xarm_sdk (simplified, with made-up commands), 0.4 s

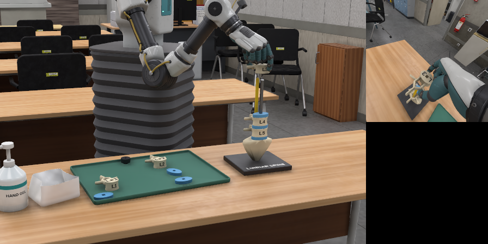R 522 -246 329, 12 34 -93, 96 -29 2, 35, tips 16 12 124, 15 79 125, 6 45 63, -10 43 56, -22 42 51. Base. Camera 969 -1784 575, -40 88 -26, 91 42 1
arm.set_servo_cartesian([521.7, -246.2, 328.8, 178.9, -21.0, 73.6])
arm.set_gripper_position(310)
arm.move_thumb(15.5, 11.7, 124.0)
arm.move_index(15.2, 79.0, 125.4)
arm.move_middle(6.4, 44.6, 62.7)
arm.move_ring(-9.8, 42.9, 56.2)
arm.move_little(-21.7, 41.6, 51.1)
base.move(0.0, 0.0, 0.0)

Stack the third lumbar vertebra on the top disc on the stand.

arm.set_servo_cartesian([521.5, -246.6, 312.3, 178.9, -21.0, 73.7])
arm.set_gripper_position(173)
arm.move_thumb(16.4, 24.1, 122.9)
arm.move_index(16.4, 66.5, 123.7)
arm.move_middle(6.4, 44.6, 62.6)
arm.move_ring(-10.0, 42.8, 56.0)
arm.move_little(-21.0, 40.7, 51.8)
base.move(0.1, 0.1, 0.0)
